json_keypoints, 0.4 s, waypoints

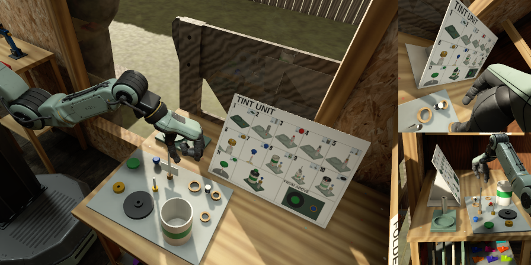R 799 159 181, 17 -17 -97, 87 48 7, 23, tips 19 28 149, 20 87 150, 8 52 90, -13 49 80. Camera 1011 -292 770, -26 67 -70, 91 41 5
{"arm": {"points": [778.6, 179.5, 297.3, 780.7, 148.2, 179.5, 817.9, 168.9, 182.4], "thumb": [19.2, 27.7, 148.9], "index": [19.5, 86.7, 150.1], "middle": [8.0, 52.2, 89.6], "ring": [-13.4, 48.6, 79.6]}}

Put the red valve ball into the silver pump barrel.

{"arm": {"points": [778.8, 118.5, 228.2, 804.9, 90.7, 113.4, 823.5, 114.1, 115.9], "thumb": [19.8, 36.2, 147.5], "index": [20.6, 75.7, 148.6], "middle": [8.0, 52.2, 89.8], "ring": [-13.3, 47.6, 79.2]}}
